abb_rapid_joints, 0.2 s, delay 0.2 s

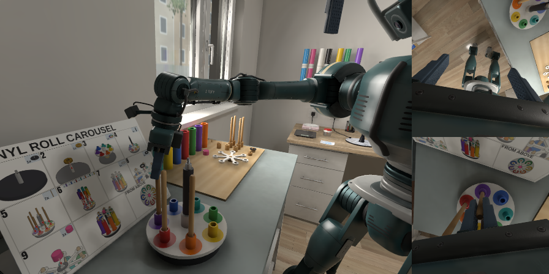R joints 87 15 -82 50 -106 87 -131, 653 -152 186, 19 -5 -98, -27 -96 0, 11. L joints 153 21 -121 80 -34 100 -132, 401 115 503, 0 0 -100, 0 -100 0, 110. Torso joints 429. Base. Camera 699 343 426, -31 -91 -29, -95 32 4
T_ROB_R: MoveAbsJ [87.1,15.3,-81.6,49.6,-105.6,86.6,-130.6], vmax, fine, tool0;
T_ROB_R: g_MoveTo 10.8;
T_ROB_L: MoveAbsJ [152.6,20.8,-121.1,80.2,-34.4,100.0,-132.3], vmax, fine, tool0;
T_ROB_L: g_MoveTo 110.0;
Set_torso [429.4];
Set_base [0.0,0.0,0.0];

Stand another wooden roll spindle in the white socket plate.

T_ROB_R: MoveAbsJ [87.0,15.4,-81.7,49.7,-105.7,86.5,-130.6], vmax, fine, tool0;
T_ROB_R: g_MoveTo 25.8;
Set_base [-0.1,0.1,0.0];
